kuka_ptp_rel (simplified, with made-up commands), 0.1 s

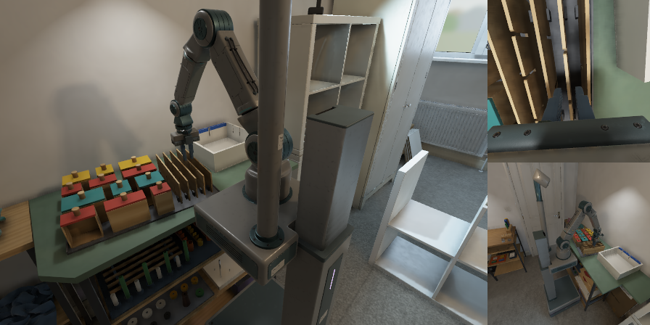R joints -3 30 2 117 -2 33 16, 502 35 129, 0 0 -100, -17 -99 0, 20. Torso joints 612. Base. Camera -382 501 617, 65 -59 -48, -68 -74 -2

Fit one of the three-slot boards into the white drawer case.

PTP_REL {A1 -0.08, A2 1.52, A3 -0.10, A4 0.01, A5 -0.06, A6 -1.52, A7 0.04}
